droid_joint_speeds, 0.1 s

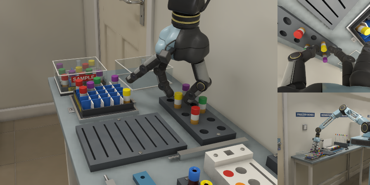R joints 24 61 40 91 -43 39 -91, 810 72 58, 7 15 -99, -55 83 9, 28, tips 0 -27 176, 30 125 157, 0 24 178, -30 124 157. Torso joints 591. Camera 439 -536 370, 36 84 -41, 92 -39 1

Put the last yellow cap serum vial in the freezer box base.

[0.00, -0.01, 0.01, 0.00, 0.00, 0.01, 0.00, 0.88, 0.000, 0.010, 0.000, 0.000, 0.000, 0.000, 0.000, -0.020, 0.000, 0.000, 0.000, 0.000, 0.000]
